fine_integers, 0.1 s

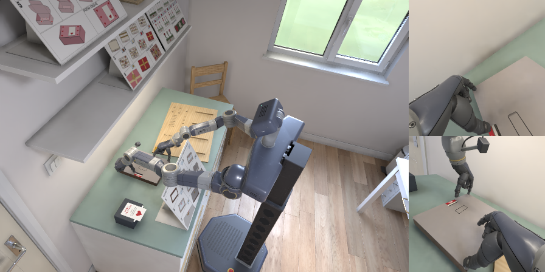R 623 44 54, -5 36 -93, 89 44 13, 56, tips 15 -1 125, 15 96 126, 6 44 74, -10 40 66, -22 40 59. L 739 237 54, -12 -15 -98, -97 -20 15, 56, tips 15 3 124, 14 -93 126, 6 -43 74, -10 -40 66, -21 -39 59. Base. Camera -104 936 1422, 31 -64 -70, -85 -52 9
62250,4403,5409,-14860,-24651,-4281,5636,1498,-146,12450,1539,9619,12560,596,4361,7415,-963,4039,6581,-2153,3962,5937,73945,23734,5399,22958,-18431,24,5586,1464,282,12399,1425,-9261,12575,633,-4347,7400,-988,-4046,6594,-2100,-3936,5934,0,0,0

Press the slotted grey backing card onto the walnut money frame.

62236,4547,4594,-14869,-24658,-4300,5750,1533,-254,12487,1543,9638,12557,597,4362,7425,-966,4016,6525,-2123,3965,5861,73215,23547,3554,22614,-18247,-558,5774,1447,276,12401,1513,-9759,12523,636,-4366,7382,-995,-4061,6578,-2124,-3955,5877,4,1,3
